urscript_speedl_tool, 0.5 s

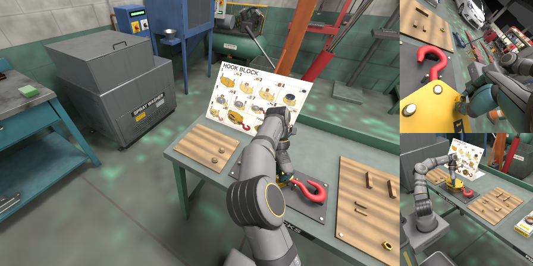R 277 523 318, 0 100 0, 18 0 -98, 8, tips 13 25 104, 13 52 105, 6 38 53. Base. Camera 589, 0 70 72, 100 0 0

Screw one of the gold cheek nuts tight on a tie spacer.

speedl(in_tool([0.003, 0.002, -0.007, 0.01, 0.00, -1.29]), a=5)
rq_move(200)
set_thumb([0.000, -0.016, 0.001])
set_index([0.000, 0.019, 0.001])
set_middle([0.000, -0.001, 0.007])
set_base([0.000, 0.000, 0.000])
